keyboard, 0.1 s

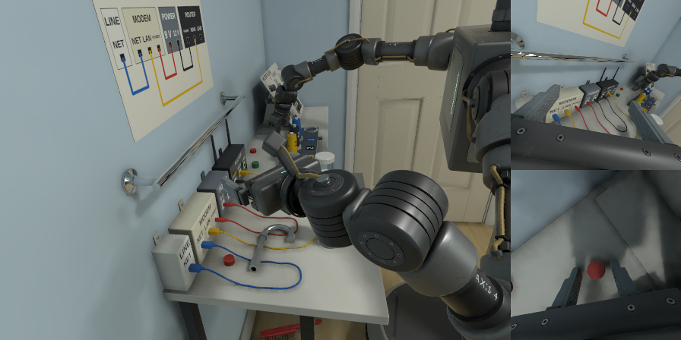R 34 513 1334, -30 93 21, 57 0 82, 47. L -24 254 501, -48 14 87, 86 -12 49, 110. Camera 528, -5 45 89, 99 10 0

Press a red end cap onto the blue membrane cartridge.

-
